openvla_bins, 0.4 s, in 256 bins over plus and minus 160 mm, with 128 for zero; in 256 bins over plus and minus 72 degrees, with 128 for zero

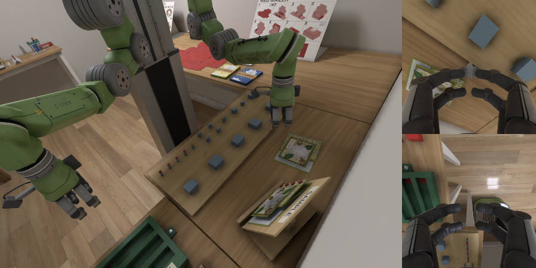R -289 173 491, 20 70 68, -70 -38 60, 22, tips 18 -19 131, 18 19 130, -18 19 131, -18 -19 130. L 271 -43 668, 21 71 67, 17 -70 69, 16, tips 18 17 131, 18 -15 131, -18 -12 129, -18 12 129. Base. Camera 1312, -18 -72 -67

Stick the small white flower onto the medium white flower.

128 128 128 128 128 128 44 128 128 128 128 128 128 128 128 128 128 128 128 158 170 76 127 125 125 1 128 128 128 128 128 128 128 128 128 128 128 128 128 128 128
